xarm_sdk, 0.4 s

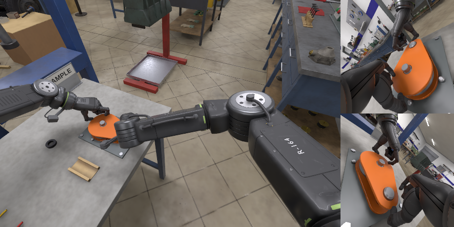R 486 157 898, 17 4 -98, 93 33 18, 28, tips 12 12 91, 13 69 91, 5 36 63, -9 34 55, -18 33 50. L 546 288 897, 8 -13 -99, -29 95 -14, 28, tips 12 -12 90, 13 -68 91, 6 -36 62, -8 -34 55, -18 -34 49. Base. Head 0 49. Camera 133 3 1398, 66 0 -75, 0 -100 0
right.set_servo_cartesian([485.8, 157.4, 897.8, 169.9, 1.2, 109.3])
right.set_gripper_position(295)
right.move_thumb(11.7, 11.9, 90.5)
right.move_index(13.1, 68.6, 91.2)
right.move_middle(5.1, 36.4, 62.6)
right.move_ring(-8.7, 34.1, 55.3)
right.move_little(-18.2, 33.0, 50.3)
left.set_servo_cartesian([545.9, 288.0, 897.0, -171.8, 2.0, -162.7])
left.set_gripper_position(294)
left.move_thumb(11.9, -11.9, 90.4)
left.move_index(13.1, -68.3, 91.2)
left.move_middle(5.6, -36.3, 62.0)
left.move_ring(-8.3, -33.8, 55.3)
left.move_little(-18.3, -33.6, 49.1)
base.move(0.0, 0.0, 0.0)
head.move(0.0, 48.6)

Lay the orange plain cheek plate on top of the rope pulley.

right.set_servo_cartesian([479.7, 145.2, 901.0, 169.9, 1.1, 108.8])
right.set_gripper_position(289)
right.move_thumb(19.1, 12.9, 89.5)
right.move_index(12.1, 70.6, 92.2)
right.move_middle(5.1, 36.4, 62.7)
right.move_ring(-8.8, 34.1, 55.4)
right.move_little(-18.0, 33.0, 50.4)
left.set_servo_cartesian([551.7, 297.6, 899.3, -171.9, 1.9, -162.4])
left.set_gripper_position(284)
left.move_thumb(18.8, -13.8, 89.4)
left.move_index(12.6, -71.3, 92.7)
left.move_middle(5.7, -36.0, 62.2)
left.move_ring(-8.3, -33.9, 55.4)
left.move_little(-18.2, -33.7, 48.5)
